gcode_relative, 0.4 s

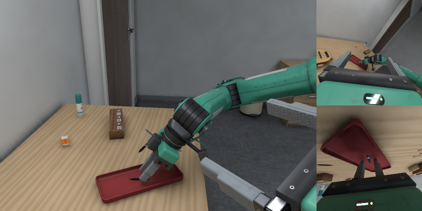R 643 -226 27, 57 -4 -82, 6 100 0, 27. L 533 91 321, 48 -88 -7, -80 -47 38, 110. Camera 663 337 471, -9 -91 -40, -100 9 1

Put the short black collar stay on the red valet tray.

T1 G91 G1 X-18.5 Y1.3 Z55.9 A0.1 B-2.7 C0.1 S47.2
